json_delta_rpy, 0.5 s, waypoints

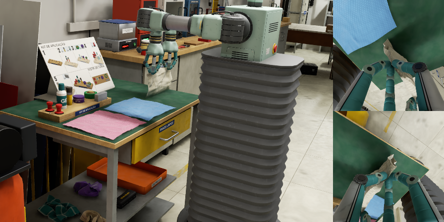R 520 -206 937, 0 0 -100, -100 0 0, 0, tips 0 -12 144, 6 4 143, -4 3 142. L 516 -37 942, 0 0 -100, 100 0 0, 3, tips 0 18 144, 5 2 145, -5 3 144. Base. Camera -467 1701 1382, 44 -85 -31, -88 -47 6

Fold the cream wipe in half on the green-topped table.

{"right": {"position": {"x": -9.4, "y": -0.4, "z": 3.4}, "grip": 0.01, "thumb": {"thumb_x": 0.0, "thumb_y": 12.5, "thumb_z": -6.6}, "index": {"index_x": -15.9, "index_y": -8.9, "index_z": -11.2}, "middle": {"middle_x": 16.0, "middle_y": -10.1, "middle_z": -12.1}}, "left": {"position": {"x": -14.2, "y": 0.1, "z": -5.4}, "rotation": {"roll": -0.5, "pitch": -0.4, "yaw": 0.5}, "grip": 0.11, "thumb": {"thumb_x": 0.0, "thumb_y": -13.8, "thumb_z": -7.0}, "index": {"index_x": -24.3, "index_y": 9.2, "index_z": -17.6}, "middle": {"middle_x": 22.7, "middle_y": 7.2, "middle_z": -15.4}}, "base": {"forward": 0.0, "left": -0.2, "turn_left": 0.0}}
